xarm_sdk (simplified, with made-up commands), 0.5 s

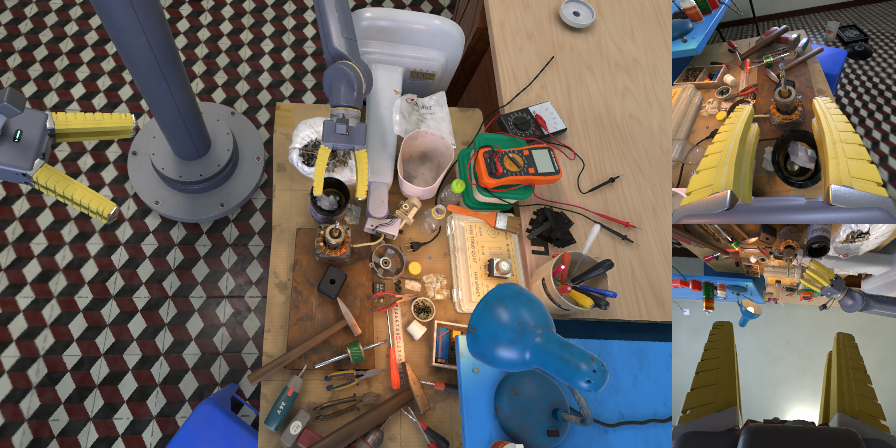R 503 -330 394, 70 56 -44, -61 79 4, 110. L 709 -58 152, 53 -73 -43, -81 -59 0, 71. Camera 894 -395 952, -17 33 -93, 78 62 7
right.set_servo_cartesian([503.4, -329.6, 393.7, 174.8, 63.6, -147.4])
right.set_gripper_position(849)
left.set_servo_cartesian([708.8, -58.2, 152.0, -179.9, -64.3, -54.1])
left.set_gripper_position(545)

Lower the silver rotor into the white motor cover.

right.set_servo_cartesian([503.2, -329.8, 393.7, 174.7, 63.7, -147.4])
left.set_servo_cartesian([715.5, -72.0, 141.6, -179.9, -63.9, -53.3])
left.set_gripper_position(541)
